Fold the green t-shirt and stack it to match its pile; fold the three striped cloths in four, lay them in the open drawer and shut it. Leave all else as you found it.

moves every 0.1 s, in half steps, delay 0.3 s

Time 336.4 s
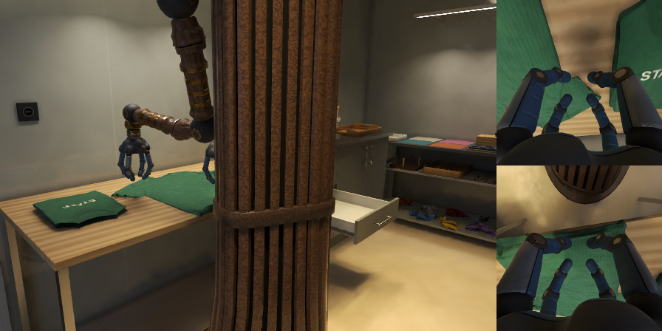C514 R472603612498600503401498515048t500466679i534500679m500534679r466500679e566550565 L373604635498600502485502401051t500535679i536500679m500465679r465500679e459544574

Le472508473
Le474508474
L502498497e476506478
R501500498500498500500m500499500 Li499500499e480504483
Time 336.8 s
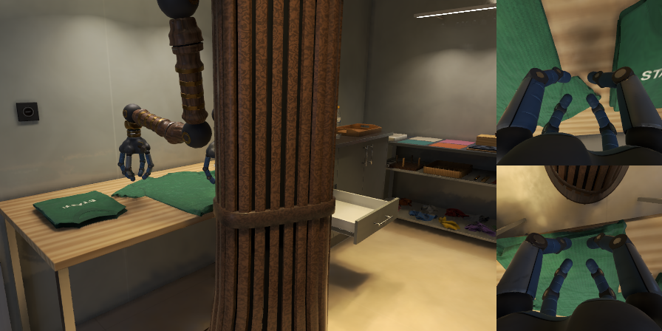C514 R472603612498600503401498515048t500466679i534500679m500534679r466500679e566550565 L373604635498600503485503401051t500535679i536500679m500465679r465500679e453547565

R485504487500496500500 L481504506500496500500
R463508469498492499500 L453510521498492499500
R451510463498490499500 L439510530498490499500
R451512463498490499500 L436510531498490499500
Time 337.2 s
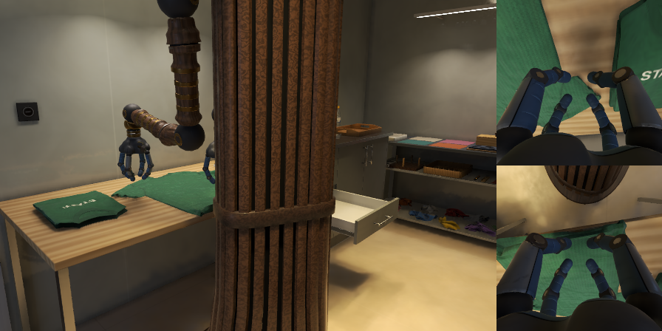C514 R472604612498600503401498515048t500466679i534500679m500534679r466500679e566550565 L373604635498600503485503401051t500535679i535500679m500465679r465500679e447548560

R465508470 L451506521e469480547
R486502482499498502500 L478498507500498503500e470498501
R501498491499498502500 L498496496500498503500e481508479
R505498496 Le485508480
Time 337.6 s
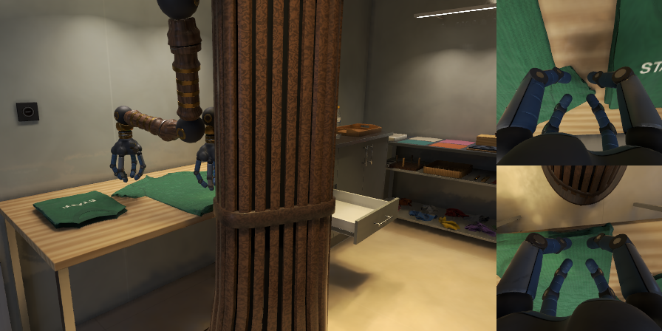C514 R462606604499600502400499508047t500466679i534500679m500533679r466500679e560551571 L361607641500600502492502400051t500535679i534500678m500465679r465500679e445542579

Le484506484
Le484504484
R497500500i499500500m500499500r501500500 L496500502t500499500m500501500r501500500e483502493
R478504482500496500500t500503499i494500498m500495498r506500498 L472504512500496500500t500497499i496500499m500504499r504500499e472490522
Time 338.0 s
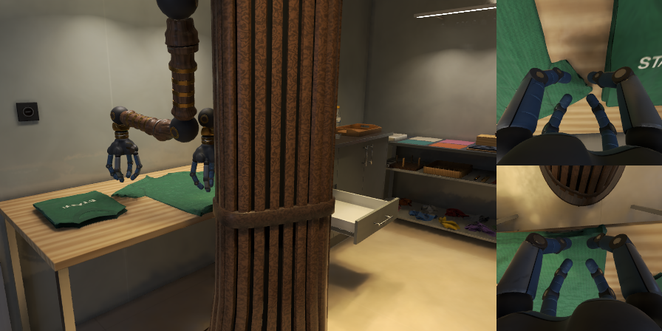C514 R460606602499600502400499506047t500466679i534500679m500533679r466500679e559551571 L358607642499600501493501400051t500535679i534500678m500465679r465500679e440543576

R462508468498492499500t500501500i499500500m500499500r501500500 L452508522500492500500t500499500i500500501m500501500r501500500e458480542
R472506478t500501500 L464504516t500497499i496500499m500504499r504500499e463484525
R491502491m500502501 L488500504500498500500t500501501i501500501m500499501r499500501e477498498
Le483504486
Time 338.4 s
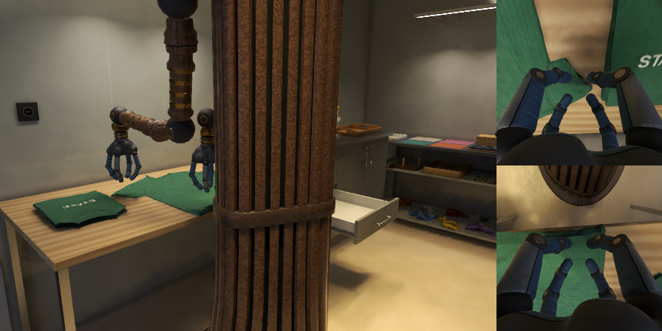C514 R457607601499600502400499505046t500467679i532500679m500532679r467500679e558551573 L355607643499600501495501400049t500534679i534500678m500466678r466500678e436543576

Li502500501e486504485
Le486502488
Le485502490
R492502494500498500500t500501500i499500500r501500500 L489502505500498500500
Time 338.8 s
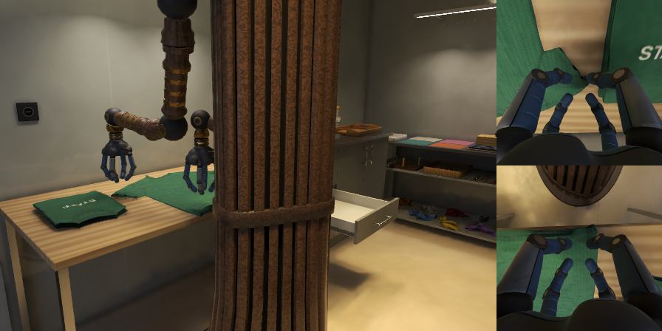C514 R453608598500600501400500503045t500467679i532500679m500532679r468500679e555551575 L350609645500600500497500400047t500534679i533500679m500467679r467500679e430542577

R472506478498494499500 L464506516500494500500
R463508469498492499500 L452506522498492499500
R477504481 L471502514
hold
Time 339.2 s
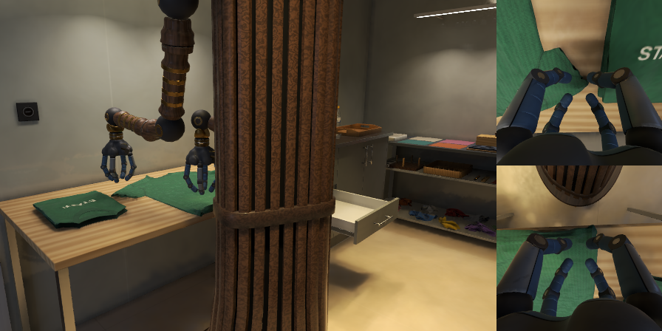C514 R453608597500600501400500502045t500468679i532500679m500532679r468500679e554551576 L349609645500600500498500400048t500534679i534500679m500466679r466500679e427542575

hold
hold
hold
hold
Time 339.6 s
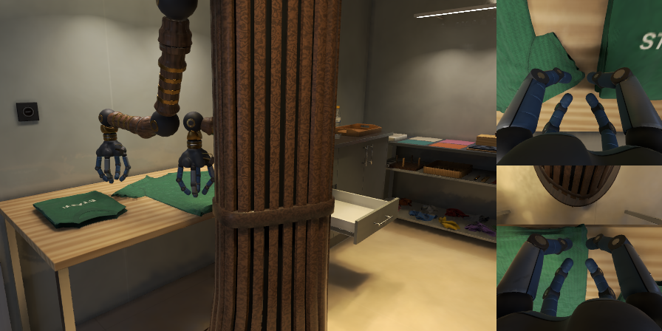C514 R447610594501600500400501499044t500468679i531500679m500532679r469500679e550550579 L342610649501600499501499400048t500534679i534500679m500466679r466500679e422538582

R503500502 L503498502
R505500503 L505498503
hold
hold
